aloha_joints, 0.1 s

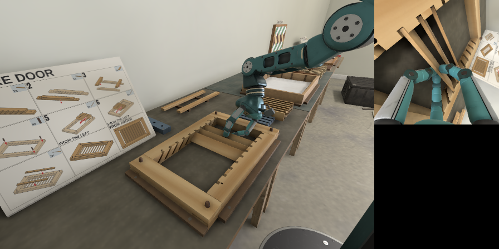R joints 45 21 49 17 -96 -52, 426 -154 24, 57 45 -69, 82 -25 52, 2, tips 0 -7 151, 12 7 152, -6 3 152. Torso joints 835. Base. Camera 475 393 357, 15 -86 -48, -99 -16 -2
[0.792, 0.362, 0.857, 0.296, -1.671, -0.914, 0.01, 0.000, -0.007, 0.151, 0.012, 0.007, 0.152, -0.006, 0.003, 0.152, 0.835, 0.000, 0.000, 0.000]

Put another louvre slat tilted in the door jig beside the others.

[0.791, 0.360, 0.861, 0.294, -1.673, -0.913, 0.01, 0.000, 0.007, 0.143, -0.008, -0.005, 0.140, 0.012, -0.006, 0.139, 0.835, 0.000, 0.000, 0.000]
